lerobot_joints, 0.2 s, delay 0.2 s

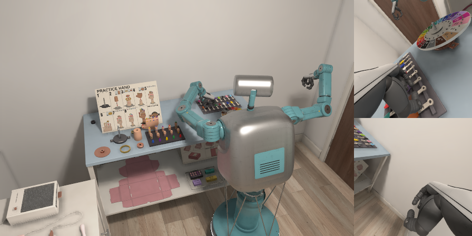R joints 39 75 31 80 73 -101 -18, 456 -632 167, 0 0 -100, 100 0 0, 7, tips 18 31 106, 18 63 108, 6 44 74. L joints 96 17 -67 62 96 -75 -46, 639 36 27, 0 0 -100, -7 100 0, 7, tips 18 -31 106, 18 -63 108, 6 -44 74. Torso joints 132. Base. Camera -1026 766 1221, 78 -22 -58, -29 -96 -2
{"right_j1.pos": 38.8, "right_j2.pos": 74.7, "right_j3.pos": 30.8, "right_j4.pos": 79.7, "right_j5.pos": 72.6, "right_j6.pos": -100.7, "right_j7.pos": -17.9, "right_grip.pos": 7, "right_thumb_x.pos": 17.5, "right_thumb_y.pos": 31.3, "right_thumb_z.pos": 106.1, "right_index_x.pos": 18.2, "right_index_y.pos": 62.6, "right_index_z.pos": 107.7, "right_middle_x.pos": 5.9, "right_middle_y.pos": 43.6, "right_middle_z.pos": 74.4, "left_j1.pos": 95.7, "left_j2.pos": 16.8, "left_j3.pos": -66.9, "left_j4.pos": 62.3, "left_j5.pos": 96.4, "left_j6.pos": -74.7, "left_j7.pos": -45.9, "left_grip.pos": 7, "left_thumb_x.pos": 17.5, "left_thumb_y.pos": -31.3, "left_thumb_z.pos": 106.1, "left_index_x.pos": 17.7, "left_index_y.pos": -63.1, "left_index_z.pos": 108.1, "left_middle_x.pos": 6.0, "left_middle_y.pos": -43.5, "left_middle_z.pos": 74.4, "t1.pos": 131.9, "forward.pos": 0.0, "left.pos": 0.0, "turn_left.pos": 0.0}

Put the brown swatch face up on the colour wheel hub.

{"right_j1.pos": 38.8, "right_j2.pos": 74.7, "right_j3.pos": 30.8, "right_j4.pos": 79.8, "right_j5.pos": 72.6, "right_j6.pos": -100.7, "right_j7.pos": -17.9, "right_grip.pos": 7, "right_thumb_x.pos": 17.6, "right_thumb_y.pos": 31.8, "right_thumb_z.pos": 105.6, "right_index_x.pos": 17.4, "right_index_y.pos": 63.3, "right_index_z.pos": 107.2, "right_middle_x.pos": 5.6, "right_middle_y.pos": 43.7, "right_middle_z.pos": 74.0, "left_j1.pos": 94.4, "left_j2.pos": 16.8, "left_j3.pos": -67.2, "left_j4.pos": 62.2, "left_j5.pos": 95.6, "left_j6.pos": -74.0, "left_j7.pos": -46.5, "left_grip.pos": 8, "left_thumb_x.pos": 17.6, "left_thumb_y.pos": -31.8, "left_thumb_z.pos": 105.6, "left_index_x.pos": 17.4, "left_index_y.pos": -63.3, "left_index_z.pos": 108.1, "left_middle_x.pos": 5.7, "left_middle_y.pos": -43.6, "left_middle_z.pos": 74.0, "t1.pos": 131.8, "forward.pos": -0.1, "left.pos": 0.1, "turn_left.pos": 0.0}
